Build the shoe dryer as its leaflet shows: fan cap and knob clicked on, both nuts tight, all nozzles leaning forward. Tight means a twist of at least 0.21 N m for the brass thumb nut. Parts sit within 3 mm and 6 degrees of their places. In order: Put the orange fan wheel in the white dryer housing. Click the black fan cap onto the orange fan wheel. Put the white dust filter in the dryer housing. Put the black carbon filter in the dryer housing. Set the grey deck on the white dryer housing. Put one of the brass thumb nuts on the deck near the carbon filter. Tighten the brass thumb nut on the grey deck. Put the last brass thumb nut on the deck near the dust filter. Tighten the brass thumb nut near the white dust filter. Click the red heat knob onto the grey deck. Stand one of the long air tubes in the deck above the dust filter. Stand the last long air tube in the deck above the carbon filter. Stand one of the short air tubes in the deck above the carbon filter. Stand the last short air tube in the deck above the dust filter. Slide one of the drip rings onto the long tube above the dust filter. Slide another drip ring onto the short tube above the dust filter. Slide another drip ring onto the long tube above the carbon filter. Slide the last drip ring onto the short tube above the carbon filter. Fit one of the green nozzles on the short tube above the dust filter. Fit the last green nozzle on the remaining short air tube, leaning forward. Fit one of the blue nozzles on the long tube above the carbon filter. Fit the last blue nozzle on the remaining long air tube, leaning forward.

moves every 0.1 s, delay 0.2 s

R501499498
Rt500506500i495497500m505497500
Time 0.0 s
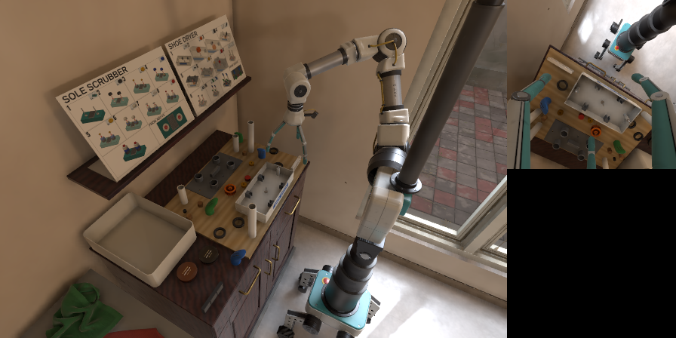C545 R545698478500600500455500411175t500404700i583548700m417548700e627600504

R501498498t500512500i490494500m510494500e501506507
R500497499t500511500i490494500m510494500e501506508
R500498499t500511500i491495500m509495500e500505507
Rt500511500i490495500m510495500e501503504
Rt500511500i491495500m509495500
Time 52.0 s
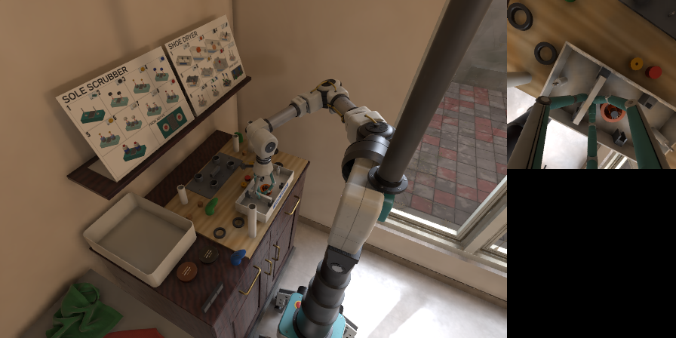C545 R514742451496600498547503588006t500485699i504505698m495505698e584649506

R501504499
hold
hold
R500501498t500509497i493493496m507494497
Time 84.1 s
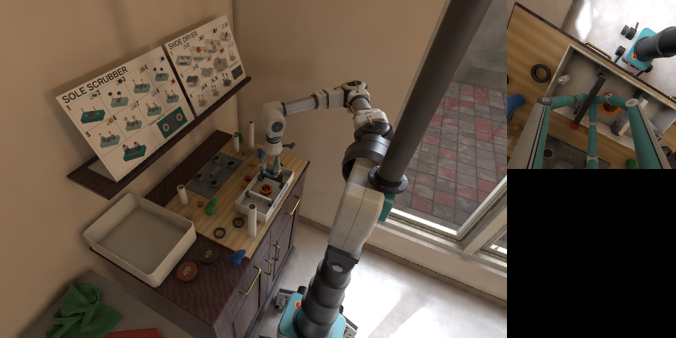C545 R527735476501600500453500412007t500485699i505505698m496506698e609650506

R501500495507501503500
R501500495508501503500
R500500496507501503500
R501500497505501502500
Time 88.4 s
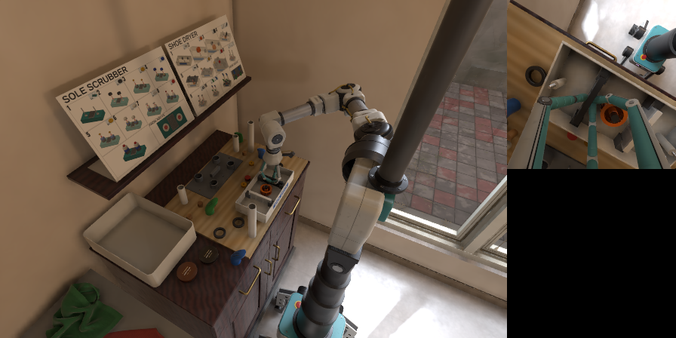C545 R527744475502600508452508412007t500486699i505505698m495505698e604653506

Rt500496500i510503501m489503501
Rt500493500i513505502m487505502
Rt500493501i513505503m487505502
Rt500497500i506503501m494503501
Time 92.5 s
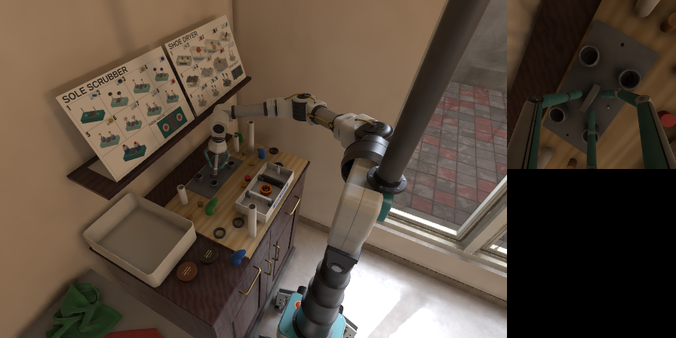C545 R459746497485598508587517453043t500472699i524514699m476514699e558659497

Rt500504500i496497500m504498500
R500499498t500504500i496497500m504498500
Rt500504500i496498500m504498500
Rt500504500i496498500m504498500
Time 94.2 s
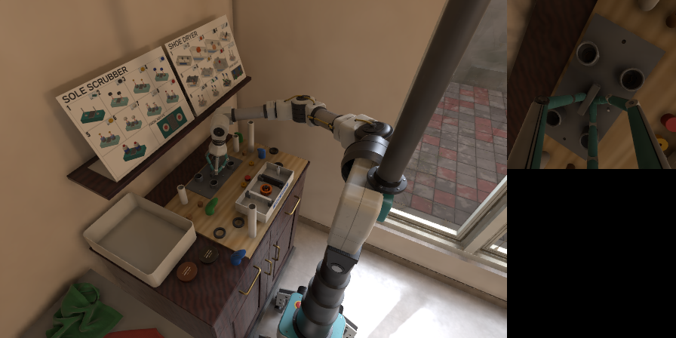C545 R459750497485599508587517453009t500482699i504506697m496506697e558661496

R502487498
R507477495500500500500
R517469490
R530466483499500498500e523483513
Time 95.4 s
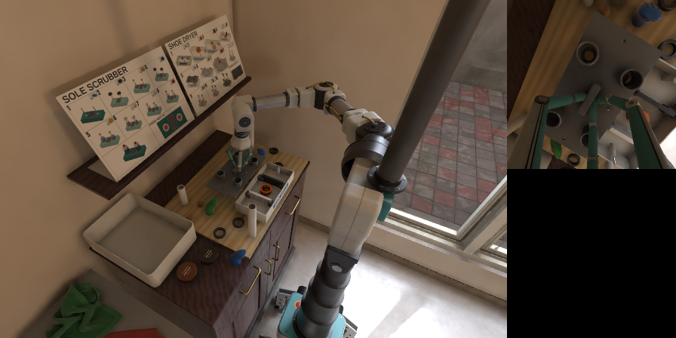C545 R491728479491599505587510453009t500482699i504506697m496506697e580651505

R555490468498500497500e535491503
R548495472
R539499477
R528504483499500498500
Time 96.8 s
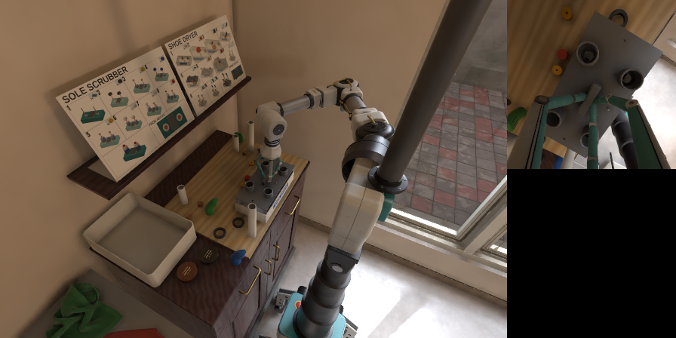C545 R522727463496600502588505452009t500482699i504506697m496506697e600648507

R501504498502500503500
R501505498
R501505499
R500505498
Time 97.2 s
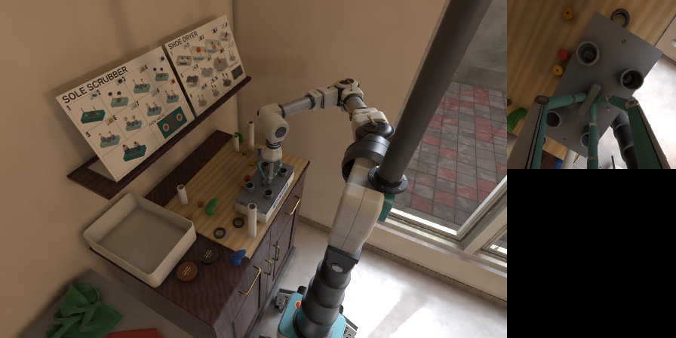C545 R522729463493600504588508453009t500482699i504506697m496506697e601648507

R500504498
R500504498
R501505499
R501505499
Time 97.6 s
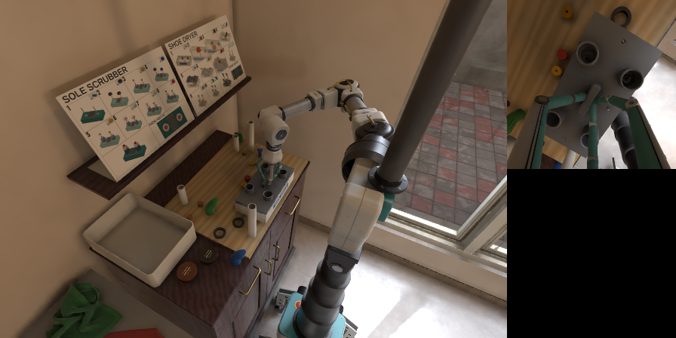C545 R522731463493600505588509453009t500482699i504506697m496506697e601649507

R501505498
R500504498
R500504498
hold
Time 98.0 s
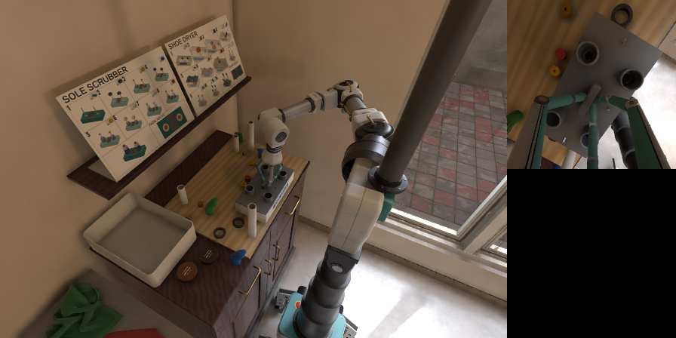C545 R522734463493600505588509453009t500482699i504506697m496506697e601650507

hold
R500498499
hold
hold
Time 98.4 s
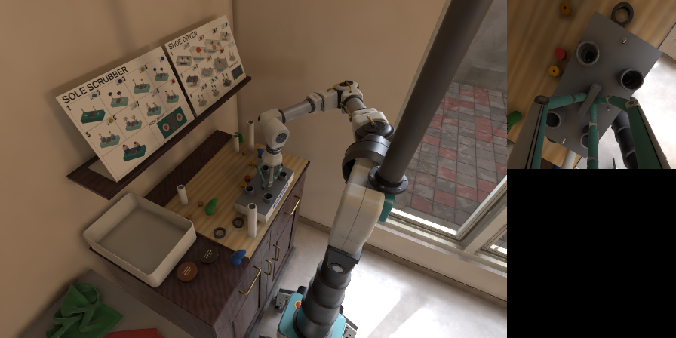C545 R522735463492600505588509452009t500483698i504506697m496506697e601650507

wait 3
R500500498t500517495i484487492m516487492
Rt500509498i496493497m504493497
Rt500498500i510502501m490502501
Rt500494501i516505502m484505502
Rt500494501i517506502m483506502
Rm489504501
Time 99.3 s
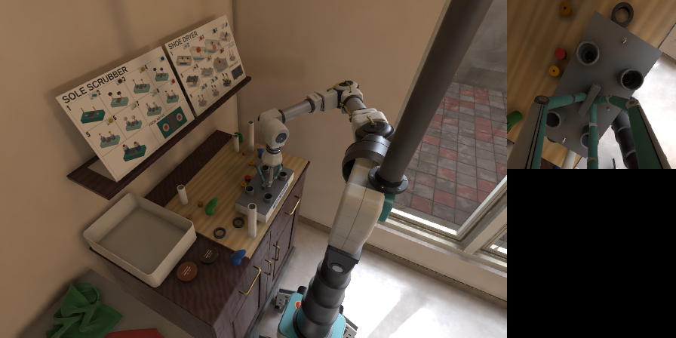C545 R522734463492600505588509452011t500482699i506507697m494507697e600650507

Rt500499500i502501500m498501500
R501498498t500497500i502501500m499501500
R501490499i501501500
R500480500500499500500
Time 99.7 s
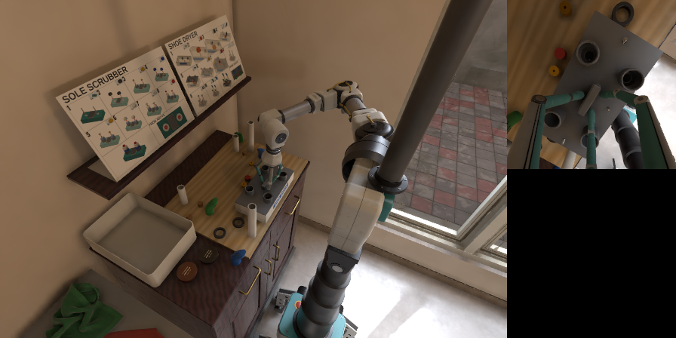C545 R522735463492600505588509453037t500476700i522513699m478512699e600650507

R494471509500495500500
R488470520500489499500
R479478537500482497500
R472490549500475496500
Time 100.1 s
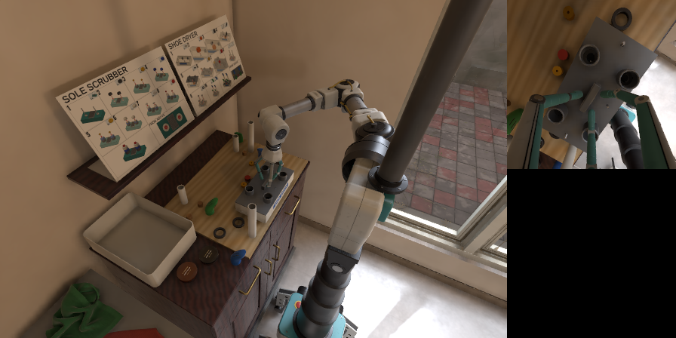C545 R520728465492600504589509456040t500473700i523513699m477513699e601648507

R469501556500471496500
R470508559500470497500
R475515559500469498500
R481520559501469498500
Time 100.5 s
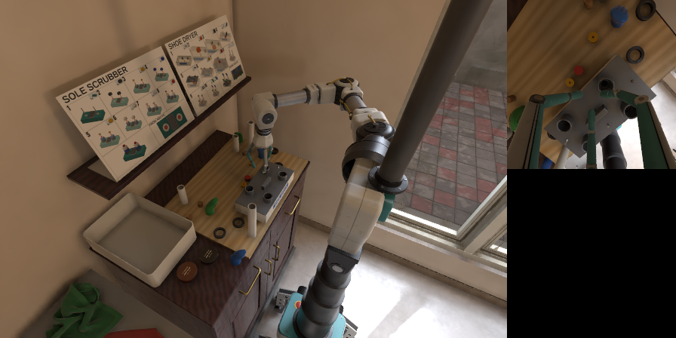C545 R512725480496600502598505480040t500473700i523513699m477513699e599647507

R487525555501471498500
R491526549501474499500e490505499
R496526538500479499500
R499524528501485500500
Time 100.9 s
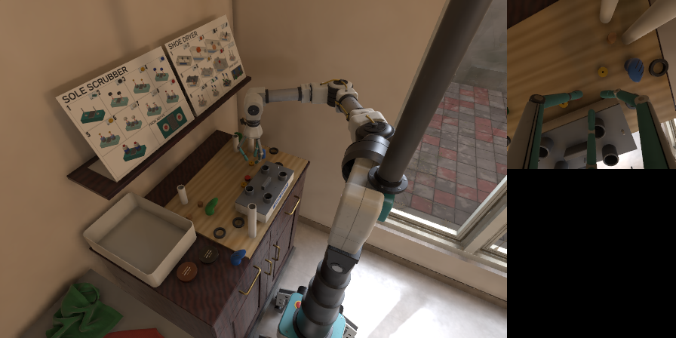C545 R504732501499600500598501518040t500473700i523513699m477513699e593649507

R501520516501491500500
R501515507
R501507501
hold
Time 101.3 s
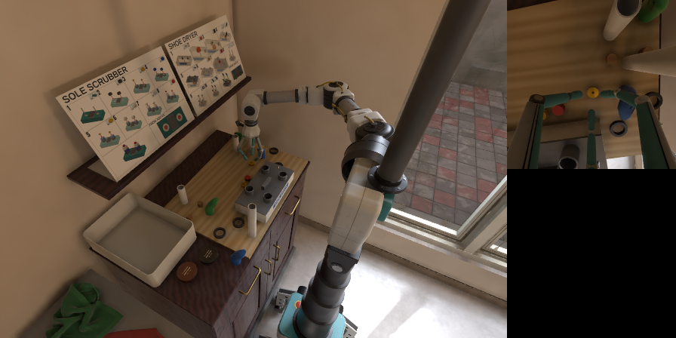C545 R503742514500600500592500539040t500473700i523513699m477513699e590652506

hold
hold
R500506498
R500513498
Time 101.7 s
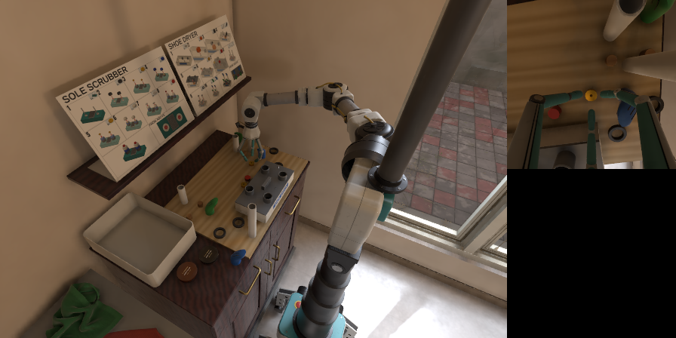C545 R503743514500600500592500539040t500473700i523513699m477513699e590652506

R500518498
R500517499500500501500t500503500i498498500m502499500
R500513499t500509500i493496500m507496500
R501510498t500503499i497498499m503498499
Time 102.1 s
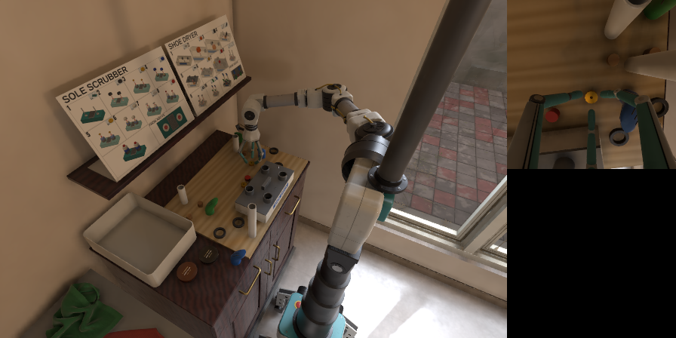C545 R503748514500600500592500539040t500473700i523513699m477513699e589654506

R500505498t500509497i488493496m512493496
Rt500505500i497498500m503498500
Rt500499501i501500501m499500501
Rt500506498i490494497m510494497
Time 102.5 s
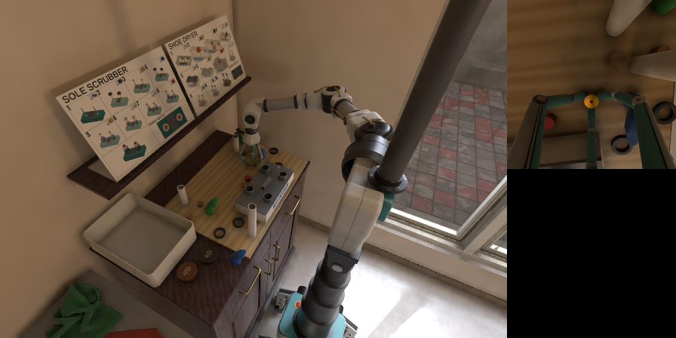C545 R503752514499600500592501539025t500481698i516509698m484509698e589655506

Rt500515494i479488491m521488491
Rt500519493i474485489m526486489
Ri475486489
R501497498
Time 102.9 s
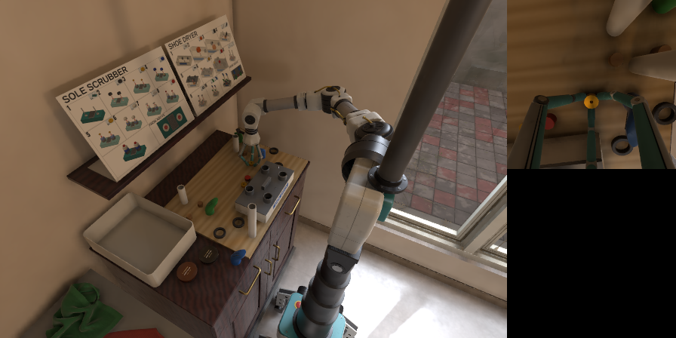C545 R503752514499600500592501539023t500482698i516509698m484509698e589655506

R500489498
R501479497500499500500m524485489
R503466492500496500500
R509457485501493499500
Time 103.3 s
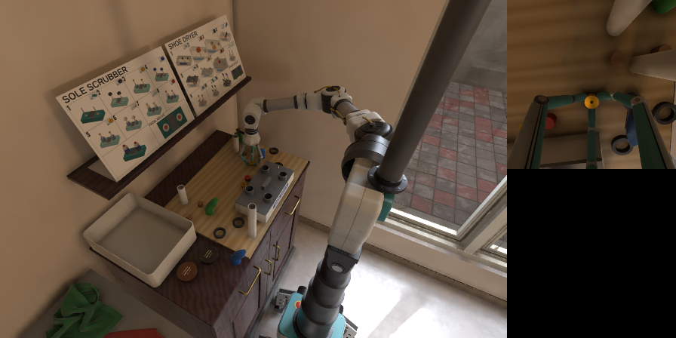C545 R503750514499600500592501539022t500483698i516509698m485509698e590654506

R523456478500490499500
R537459473500488499500
R549467471500486499500
R553473470499486500500
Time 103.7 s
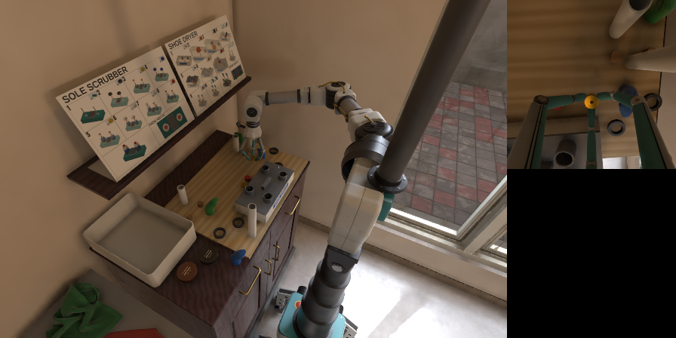C545 R508736509500600501588500548022t500483698i516509698m485509698e599649507

R551481471499487500500
R546488472499488499500i474487489
R537495475499490499500
R528501479499493499500
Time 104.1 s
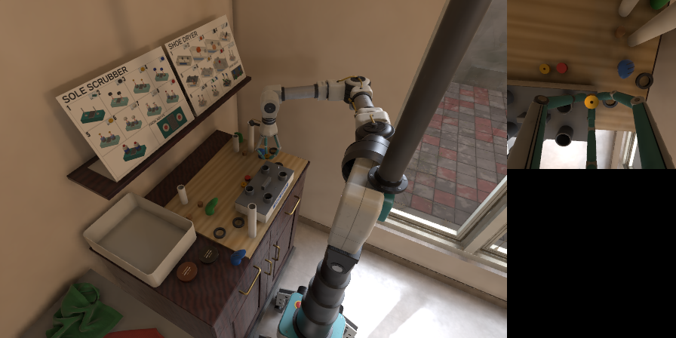C545 R526728499499600501579500562022t500483698i516509698m485509698e616644506

R517506486499496500500
R508508493
R503506497
R500503499m525486489
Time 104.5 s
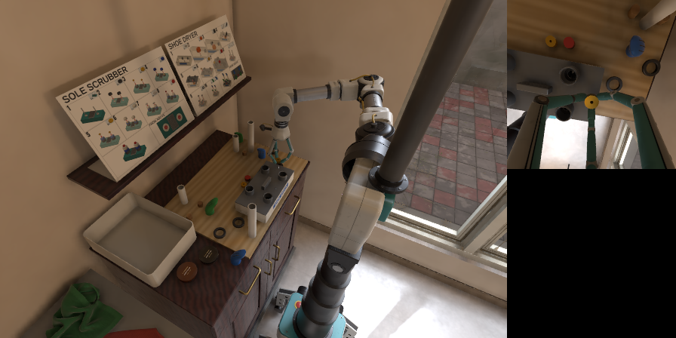C545 R535728493499600500573500568022t500483698i515509698m485509698e623642504

R500501498
hold
hold
hold
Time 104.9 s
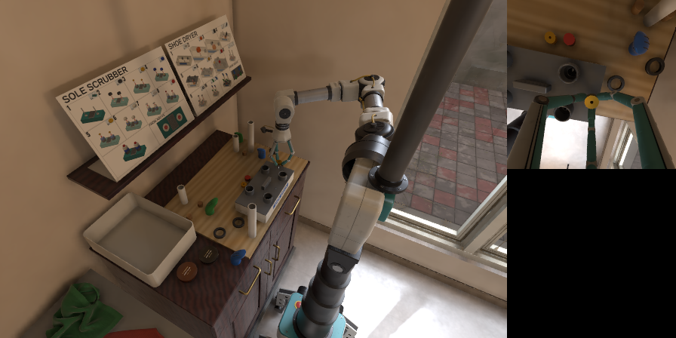C545 R536730492499600500573501568022t500483698i515509698m485509698e623643504

R500500498
R500502498501500500500
R500503498
R500504498
R500505498
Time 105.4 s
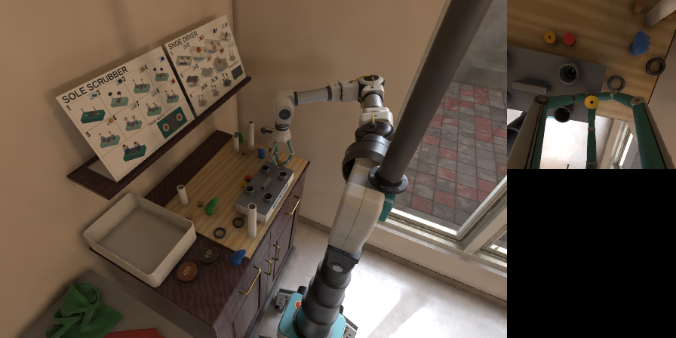C545 R536731492499600500573500568022t500483698i515509698m485509698e623643504

R501505498
R501505499
R500504499501500500500
R500504499
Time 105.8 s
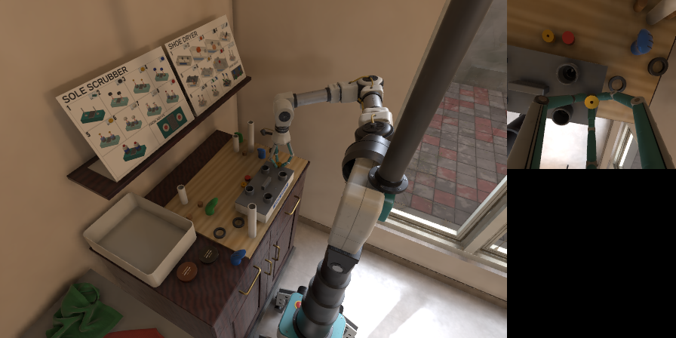C545 R536734492499600500573500568022t500483698i515509698m485509698e622644504

R500504498
R500503498t500516495m526487489
R500502499
R500499499
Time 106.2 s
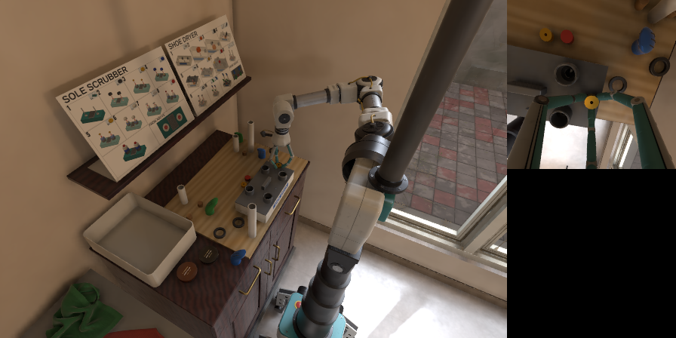C545 R536735492500600501573500568022t500483698i515509698m485509698e622644504

hold
hold
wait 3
R500499499500521500500
R500499499500543500500
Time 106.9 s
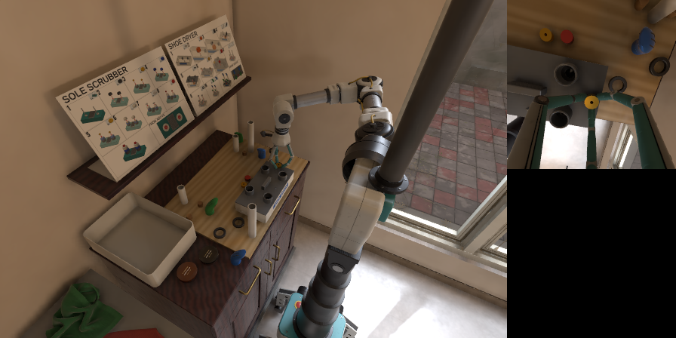C545 R536735492500600501573500568022t500483698i515509698m485509698e622644504

R500499499500558501500
R500499499500562501500
R500499499500562501500i473488489m525485489
R501499499500562501500
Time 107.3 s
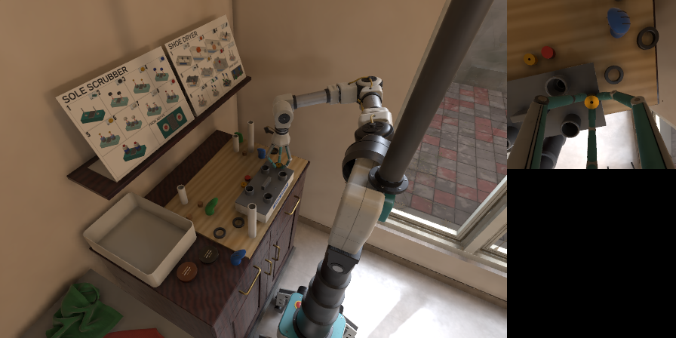C545 R536735492500600501597500524022t500483698i516509698m485510698e622644504

R501499499500562501500
R501499499500563500500
R501499499500563500500
R501499499500563500500
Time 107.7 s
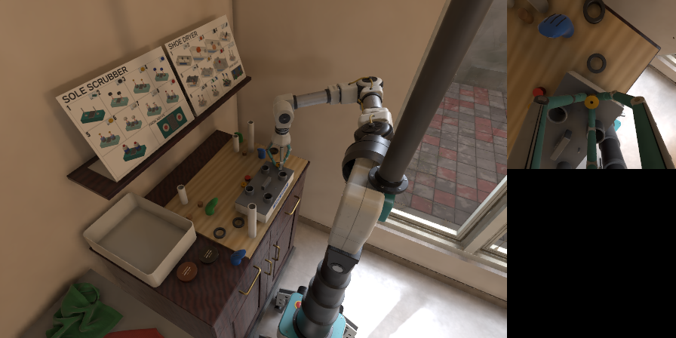C545 R536735492499600501586501448022t500483698i515509698m485510698e622645504

R501499499500562501500
R501499499500562501500e503496500
R501499498500562501500
R501499498500563501500
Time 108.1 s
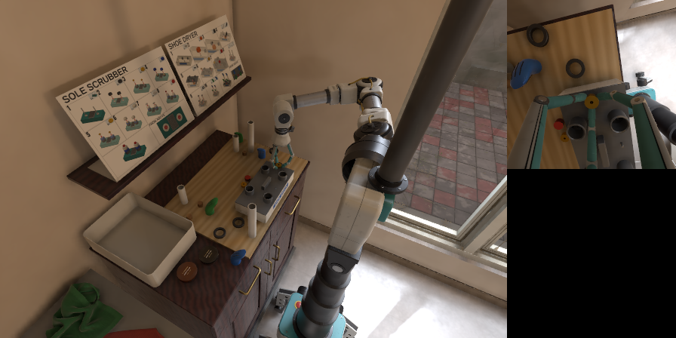C545 R536735492500600501515501401022t500483698i515509698m485510698e622645504

R501499498500563500500
R501499498500562500500
R501499498500562500500
R501499498500559501500t500512496i479491492m519489492
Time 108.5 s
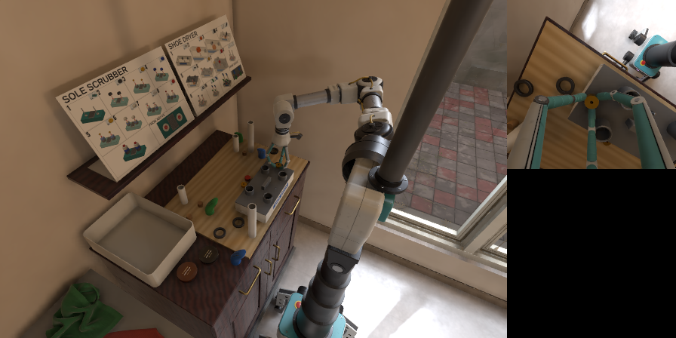C545 R536735492500600501440501420022t500483698i515509698m485510698e622645504

R501499498500543501500t500504499i493497498m507496498
R501499498500524500500t500499500i501500500m499500500
R500499498500509500500i501500500m499500500
Rt500498500i501501500m499500500
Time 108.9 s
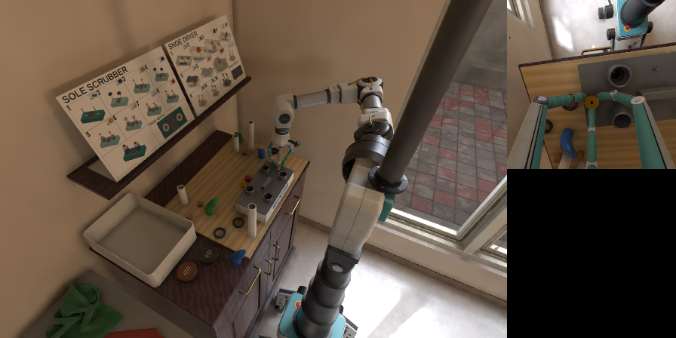C545 R536735492500600501406500465025t500482698i516510698m484511699e622645504

Rt500498500i501501500m499500500
Rt500498500i501501500m499501500
Rt500499500
R500499499500496500500t500499500i502501500m498501500
R500499499500477500500t500498501
R500499499500456500500t500497501i502501501m498500501
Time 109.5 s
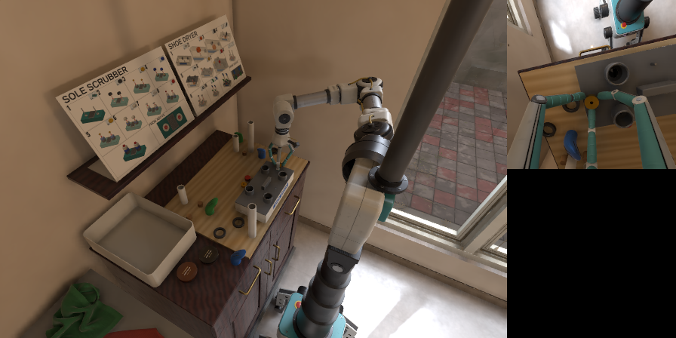C545 R536735492500600501406500467030t500479698i518511699m482512699e622645504

R500498499500442500500i502501501m498500501
R499498499501437499500
R499498499501435499500t500499500
R499499498500435499500e500496501
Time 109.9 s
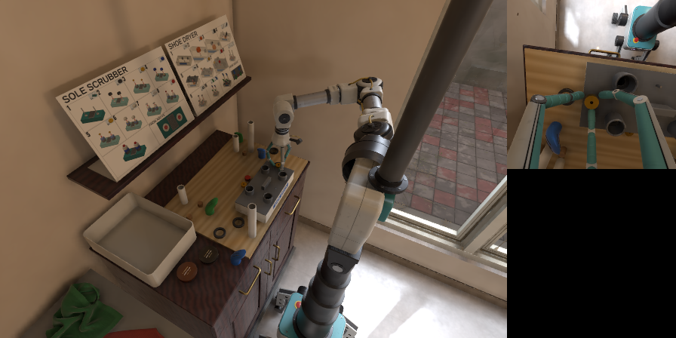C545 R536735492500600501429500430035t500476699i521512699m479512700e622645504

R500499498500435499500
R500498497500435500500
R501499497500435500500
R501499497500435500500
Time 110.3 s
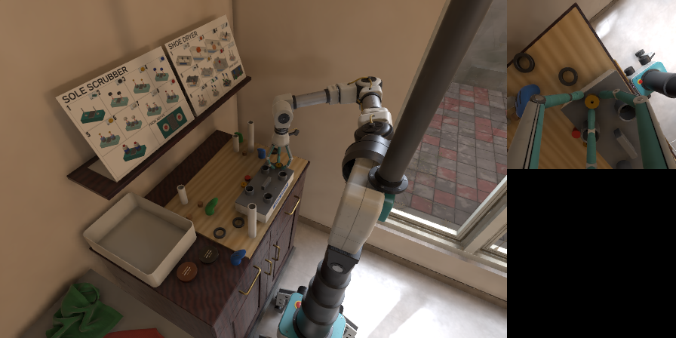C545 R535735492500600501502501400036t500475699i521512700m479512700e621644504

R501499498501435500500
R501499498501435500500
R501499498501435499500
R501499498500435499500
